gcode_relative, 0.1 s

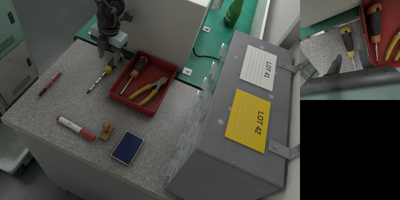R 660 104 63, 1 0 -100, 100 -9 1, 51. Camera 944 -416 676, -11 57 -82, 91 39 14

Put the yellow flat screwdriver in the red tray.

G4 P0
